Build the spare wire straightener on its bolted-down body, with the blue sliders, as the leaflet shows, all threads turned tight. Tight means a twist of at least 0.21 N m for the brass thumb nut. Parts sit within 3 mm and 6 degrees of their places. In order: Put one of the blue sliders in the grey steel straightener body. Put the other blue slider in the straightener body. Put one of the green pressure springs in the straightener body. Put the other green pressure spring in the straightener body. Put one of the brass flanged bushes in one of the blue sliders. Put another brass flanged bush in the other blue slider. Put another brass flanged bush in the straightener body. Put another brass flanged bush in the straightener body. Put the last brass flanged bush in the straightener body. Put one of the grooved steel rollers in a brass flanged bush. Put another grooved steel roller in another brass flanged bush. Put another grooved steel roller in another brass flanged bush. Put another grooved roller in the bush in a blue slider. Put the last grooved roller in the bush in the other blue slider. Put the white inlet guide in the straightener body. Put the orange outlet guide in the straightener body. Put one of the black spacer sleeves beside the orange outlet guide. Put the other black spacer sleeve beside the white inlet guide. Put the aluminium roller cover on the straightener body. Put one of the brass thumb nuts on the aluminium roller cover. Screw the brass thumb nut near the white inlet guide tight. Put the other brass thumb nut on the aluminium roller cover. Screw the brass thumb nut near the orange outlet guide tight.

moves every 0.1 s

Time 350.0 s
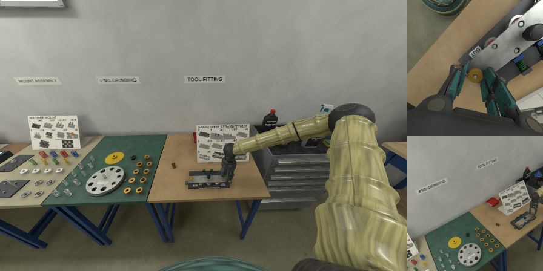C535 R539689395500600501436500577037e627560353 E483536

R500499499500449500500e499498500
R500500499500449499500e500498500
R499500500500449499500
R499499500500450500500e500499500
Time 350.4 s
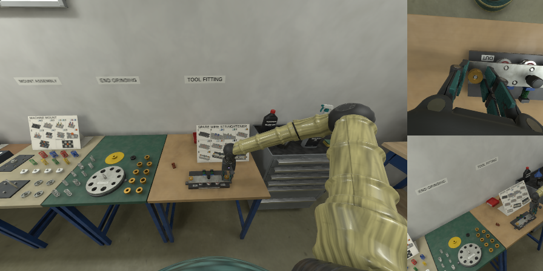C535 R539689395500600501402500519037e626558354 E483536

R499499500500450500500
R500500499500452500500e500499500
R500499500500459500500
R500500500500469500500
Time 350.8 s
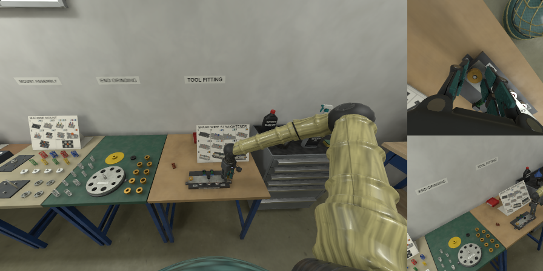C535 R539689395500600501419500442037e626558354 E483536

R499500500500484500500e500501500
hold
hold
hold
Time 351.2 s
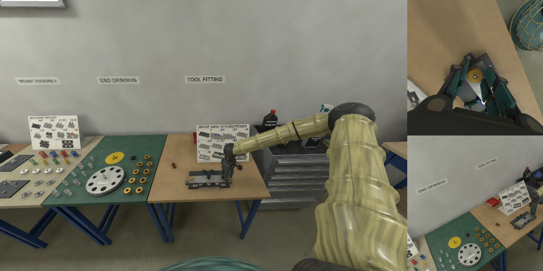C535 R539689395500600501428500431037e626558354 E483536

R499499499500513500485
R499499499500528500500e500500500
R500499500500540500500e500501500
R499500499500547500500e501503500
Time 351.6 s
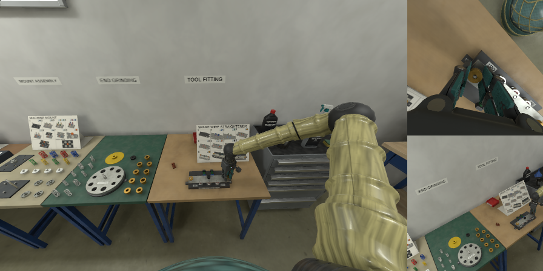C535 R539689395500600501407500462027e626558354 E483536

R499500500500550500500
R500500500500551500495e502502499
R500500500500551500500
R500500500501551500500e502502499
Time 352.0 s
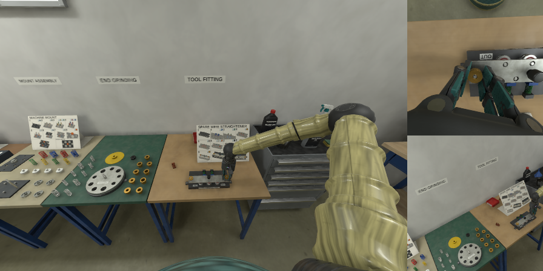C535 R539689395500600500407500538027e626559354 E483536

R500500500501551501500
R500500500500551501500e502502499
R500500499500551500500e503504499
R500500499500551500500
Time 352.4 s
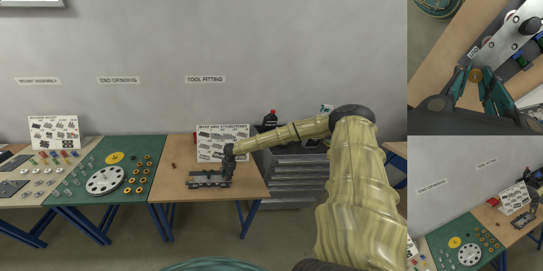C535 R539689395500600501461499592027e627560353 E483536

R500500499500550500500e502501499
R500500499500550500500
R500500499500551500500e503503499
R500500499500551501500
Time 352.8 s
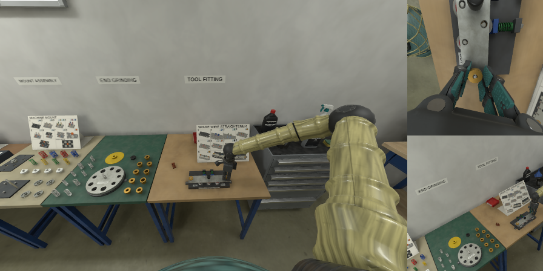C535 R539689395500600501536499593027e627561353 E483536

R500500499500551501500e502503499
R500500499500551500500
R500500499500551500500e502503499
R500500499500551500500
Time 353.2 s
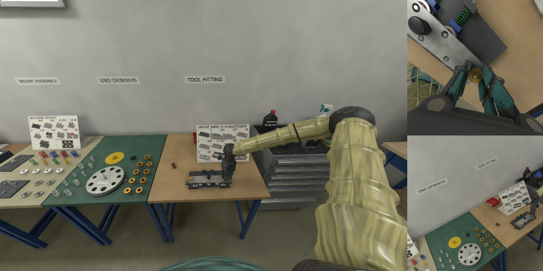C535 R539689395500600501591499540027e628562353 E483536

R500500499500550501500e502503499
R500500499500551501500
R500500499500551501500e502503499
R500500499500550501500
